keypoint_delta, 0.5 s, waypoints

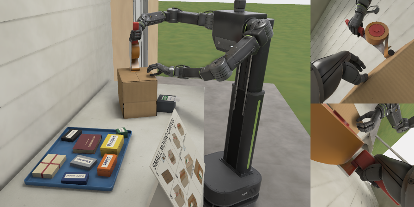R -155 298 1666, -79 18 -59, 60 40 -69, 0, tips 30 53 87, 16 27 65, 5 25 64, -7 22 63, -19 25 64. L -24 495 1610, -84 53 7, 53 85 -4, 14, tips 12 -29 103, 17 -56 105, 3 -56 105, -10 -56 102, -23 -58 92. Base. Camera 746, 1 40 92, 100 -1 0

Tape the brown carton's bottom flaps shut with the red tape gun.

R510504454495505506500513502t498512491i502510481m500514482r499512476l500510474 L499502500506512500492489501t501513502i500500500m500500500 B500500500
